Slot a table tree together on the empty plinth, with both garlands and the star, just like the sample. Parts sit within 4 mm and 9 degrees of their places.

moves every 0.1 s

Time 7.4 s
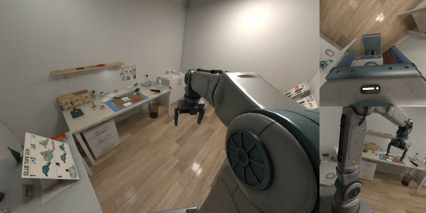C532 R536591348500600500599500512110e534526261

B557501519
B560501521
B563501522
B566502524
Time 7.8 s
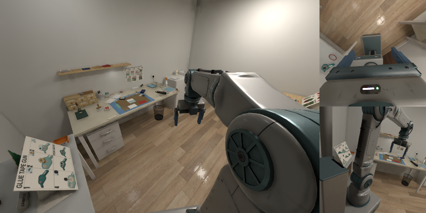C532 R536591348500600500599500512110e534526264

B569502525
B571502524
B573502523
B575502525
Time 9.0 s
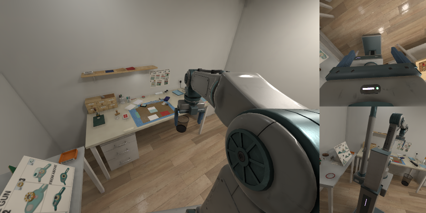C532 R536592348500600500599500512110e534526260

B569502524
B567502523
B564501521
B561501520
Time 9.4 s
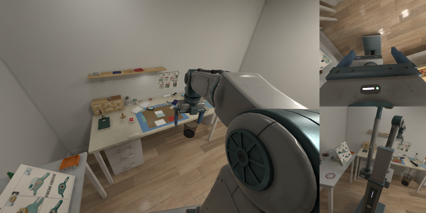C532 R536592348500600500599500512110e534526260

B557501519
B553501520
B548501517
B544501516
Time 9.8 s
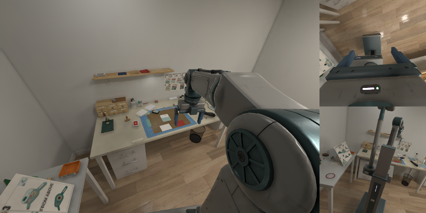C532 R536592347500600500599500512110e534526260

B539501513
B534501511
B529501509
B524500507
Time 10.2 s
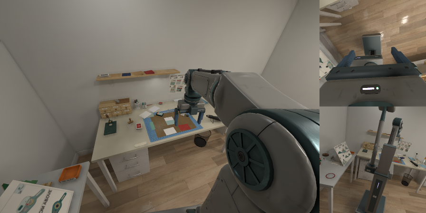C532 R536592347500600500599500512110e534526262

B519500505
B513500505
B508500505
hold
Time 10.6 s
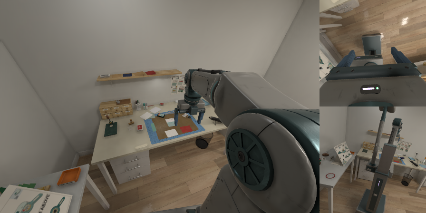C532 R536592348500600500599500512110e534526260

B502500507
B504500513
B508500521
B511501527
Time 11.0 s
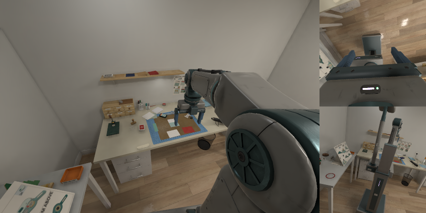C532 R536591348500600500599500512110e534526261

B514501533
B517501538
R499500500 B519501542
B521501548
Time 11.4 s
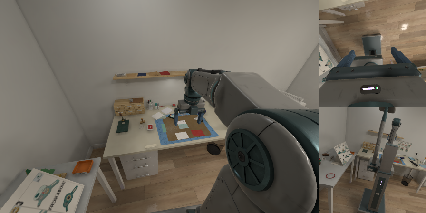C532 R536592348500600500599500512110e534526260

B524501555
B526502561
B528502565
B530502568
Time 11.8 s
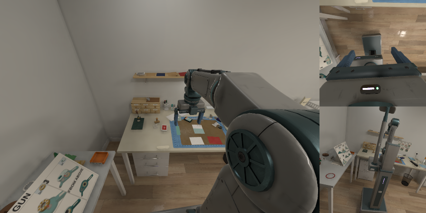C532 R535592347500600500599500512110e534526260

B532502571
B533503577
R499500500 B534503580
B535503582
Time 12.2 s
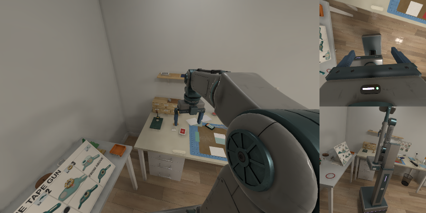C532 R535592347500600500599500512110e534526260

B536503582
B537503585
B537503586
B537503587
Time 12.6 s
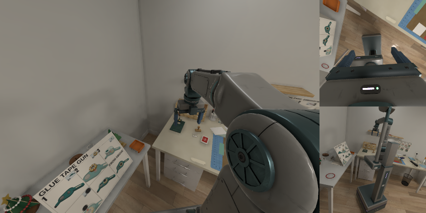C532 R535592347500600500599500512110e534526260

B537504586
B537504585
B536503583
B535503579
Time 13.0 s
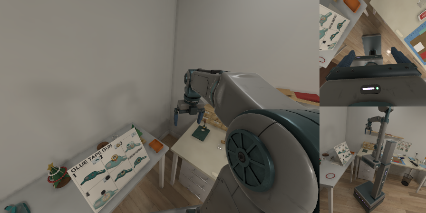C532 R535592347500600500599500512110e534526262

B533503578
B532503576
B531503572
B530503567
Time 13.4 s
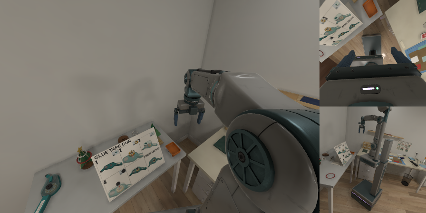C532 R535592347500600500599500512110e534526260

B527503563
B525502557
B523502551
B521502545
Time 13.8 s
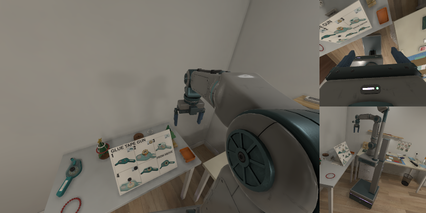C532 R535591347500600500599500512110e534526260

B518502540
R501499500 B515502533
B512501527
R501500500 B510501522
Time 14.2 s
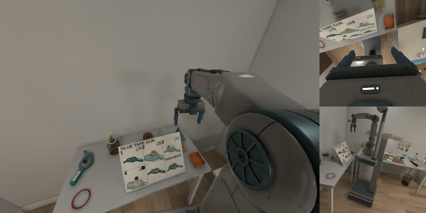C532 R536591348500600500599500512110e534526260

B507501516
B504501510
R501500499
hold
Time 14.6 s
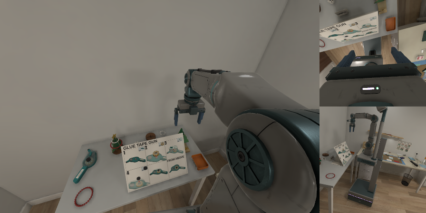C532 R536592348500600500599500512110e534526260

hold
hold
hold
hold
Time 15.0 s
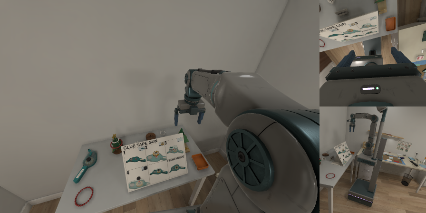C532 R536592347500600500599500512110e534526260

hold
hold
hold
R502505506500501500500 B500500500
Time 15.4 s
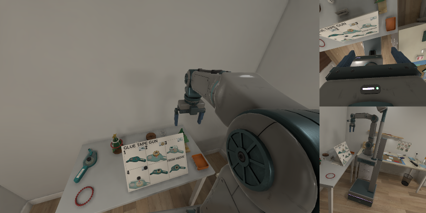C532 R536592347500600500599500512110e534526260

R504512514500503500460
R507521523500508500460
R509528528500513500460
R509531528500517500460
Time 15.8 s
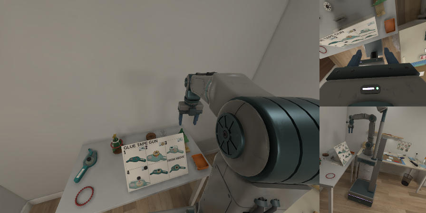C532 R538599356500600500600500501068e534526270

R509531528500518500460
R509531527501519500484
R508531527501520500500
R508531527500520500500
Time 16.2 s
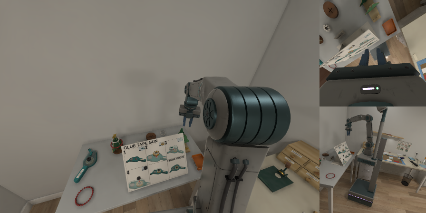C532 R542613368500600500596500473022e535529284

R508531527500519500500
R508532526501519500500
R508532525501519500500
R508532525500519500500
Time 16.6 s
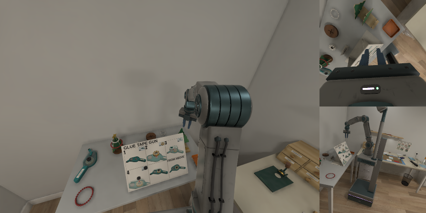C532 R545626379500600500585500447022e535534299

R508532526500519500500
R508533525501520500500
R508533524501520500500
R507533524500519500500
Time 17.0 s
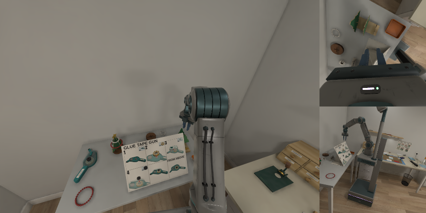C532 R548640390500600500566500425022e535542313

R507534524500519500500
R507535523501519499500
R507535521501519499500
R506537519501518500500
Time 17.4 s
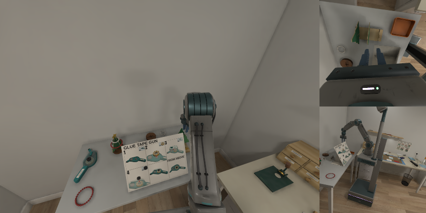C532 R551655399500600500542500409022e534552326

R505538517500515500500
R504531511500510500500
R501522505
R500511501501501500500
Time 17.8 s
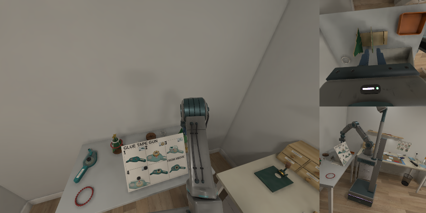C532 R553667404500600499528499404022e534561334

hold
R500500500
R500500500
R500501500
R499508500
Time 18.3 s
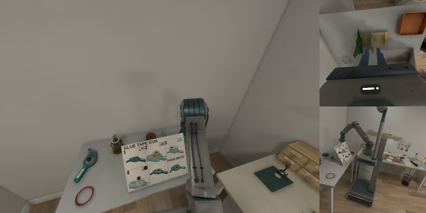C532 R553669405500600500528500404022e534561334

R497516500
R498523500
R499525500
R500523500
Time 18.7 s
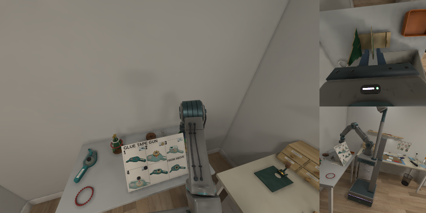C532 R552679405500600500528500404022e534566338

R500518500
R500510500
hold
hold
R500500499500500500478
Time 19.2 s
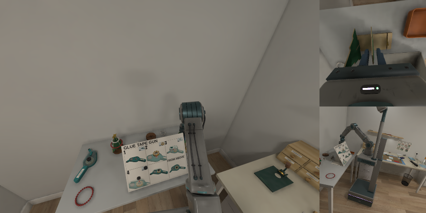C532 R552683405500600500528500404022e535568339

hold
hold
hold
hold
hold
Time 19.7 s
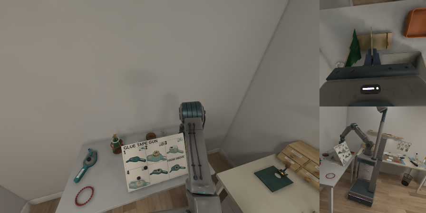C532 R552683404500600500528500404002e535568339

R500491500
R499481500
R491474496500496500500
R483475492500492500500
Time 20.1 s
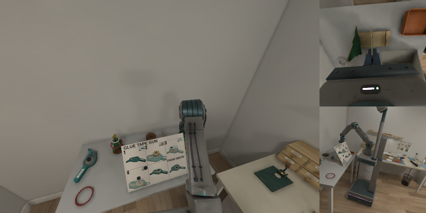C532 R549675403500600500531500405003e534564337

R475478490500488500500
R471483490500484500500
R469487492500481500500
R468490494500481500500
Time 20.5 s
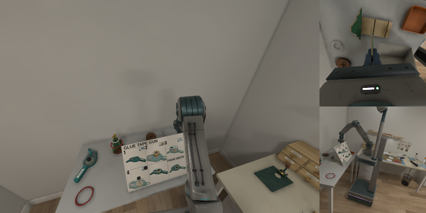C532 R538668400500600501553501415003e530557331

R467492496499481500500
R466493497499481500500
R466494500500481500500
R466495502500481500500
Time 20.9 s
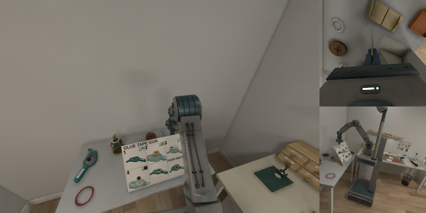C532 R523665399500600500574500433003e525555328

R466496504500481500500
R466497506500481500500
R466498509500481501500
R467499511500482501500
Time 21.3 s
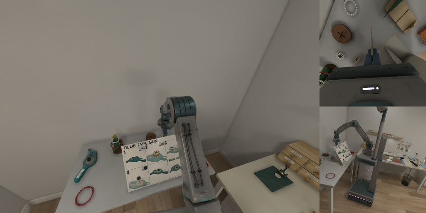C532 R509664402500600500590500456003e521557329

R469500513500482500500
R470501515500481500500
R470501517500481500500
R472502520501481500500
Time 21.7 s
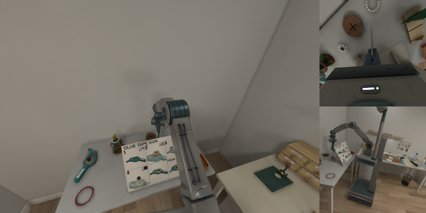C532 R498664407500600500598500479003e517563334

R473504521501481500500
R475506522500481500500
R477507524500481501500
R479509525500481501500
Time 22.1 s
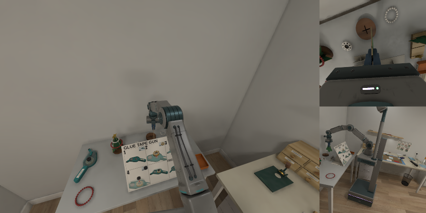C532 R487666417500600500600500508003e513574340

R481513526500483500500
R483518525501485500500
R488520519501491500500
R494517510501496500500
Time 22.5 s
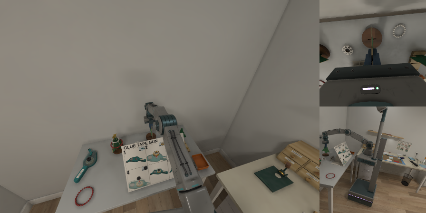C532 R479674427500600500596500529003e509592347

R498509504
R500503501
hold
hold
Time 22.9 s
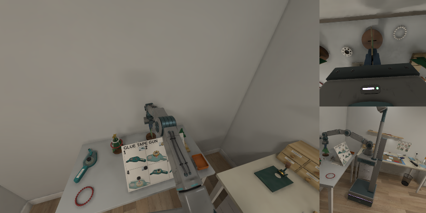C532 R479676428500600501596500529003e508594348

R499503501
R498506501499500500500
R498509501
R499509501
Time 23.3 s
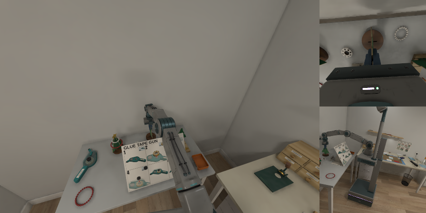C532 R478678428500600499596500529003e508597349

R500509500
R500509500
R500509500
R500508500
